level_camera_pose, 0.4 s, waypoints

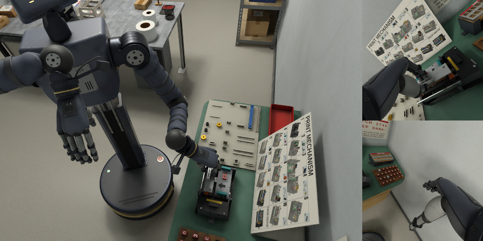R -284 544 373, 0 100 0, 22 0 -98, 96, tips 15 -12 123, 21 106 124, 4 106 125, -13 107 122, -28 104 102. L 44 895 438, 10 99 1, -97 9 23, 7, tips 15 -34 124, 24 -56 125, 6 -56 126, -10 -43 56, -22 -42 51. Base. Camera 1020, -6 79 62, 100 8 0
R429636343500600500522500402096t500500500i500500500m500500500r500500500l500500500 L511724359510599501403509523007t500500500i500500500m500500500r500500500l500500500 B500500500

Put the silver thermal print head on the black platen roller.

L511729359510599501403509523000t502476491i497512495m499512494r500501500l501501501
